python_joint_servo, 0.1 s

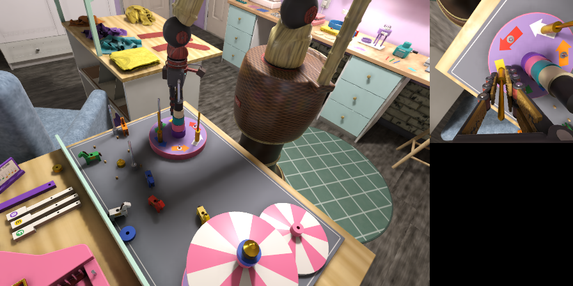R joints -11 11 44 101 0 24 31, 507 86 92, -1 0 -100, 34 94 0, 15. Torso joints 250. Camera 638 780 618, -29 -66 -70, -95 29 12
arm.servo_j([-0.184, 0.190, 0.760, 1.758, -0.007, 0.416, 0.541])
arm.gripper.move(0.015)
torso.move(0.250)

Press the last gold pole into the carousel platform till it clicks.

arm.servo_j([-0.184, 0.201, 0.764, 1.751, -0.007, 0.407, 0.541])
arm.gripper.move(0.000)
